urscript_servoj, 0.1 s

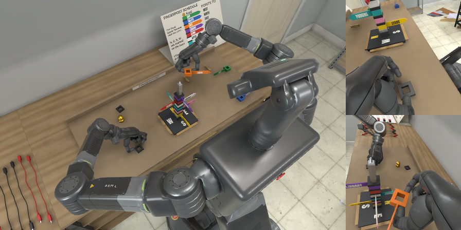R joints 70 46 -59 91 107 -75 -10, 459 -136 249, -36 23 -91, 54 84 0, 16, tips 17 25 107, 17 67 108, 6 45 63, -10 42 56, -22 41 51. L joints 63 52 -88 84 122 -67 -58, 363 208 38, -44 -5 -90, -12 99 0, 26, tips 16 -18 107, 16 -75 108, 6 -44 74, -10 -40 66, -21 -39 60. Torso joints 340. Base. Camera -76 328 1004, 43 -31 -85, -57 -82 1
servoj([1.2198, 0.7960, -1.0292, 1.5867, 1.8652, -1.3125, -0.1668]) # right
rq_move(212) # right
set_thumb([0.017, 0.025, 0.107]) # right
set_index([0.017, 0.067, 0.108]) # right
set_middle([0.006, 0.045, 0.063]) # right
set_ring([-0.010, 0.042, 0.056]) # right
set_little([-0.022, 0.041, 0.051]) # right
servoj([1.1051, 0.9065, -1.5381, 1.4733, 2.1315, -1.1701, -1.0147]) # left
rq_move(185) # left
set_thumb([0.016, -0.018, 0.107]) # left
set_index([0.016, -0.075, 0.108]) # left
set_middle([0.006, -0.044, 0.074]) # left
set_ring([-0.010, -0.040, 0.066]) # left
set_little([-0.021, -0.039, 0.060]) # left
set_torso([0.340])
set_base([0.000, 0.000, 0.0000])

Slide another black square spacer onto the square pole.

servoj([1.3661, 0.5896, -1.0420, 1.4044, 1.9809, -1.5509, -0.3492]) # right
rq_move(252) # right
set_thumb([0.018, 0.036, 0.102]) # right
set_index([0.019, 0.055, 0.102]) # right
set_ring([-0.011, 0.043, 0.055]) # right
set_little([-0.021, 0.042, 0.051]) # right
servoj([1.1054, 0.9084, -1.5378, 1.4756, 2.1325, -1.1703, -1.0141]) # left
rq_move(184) # left
set_thumb([0.017, -0.018, 0.107]) # left
set_index([0.016, -0.076, 0.108]) # left
set_ring([-0.010, -0.040, 0.065]) # left
set_little([-0.021, -0.039, 0.059]) # left
set_base([0.000, 0.000, -0.0001])
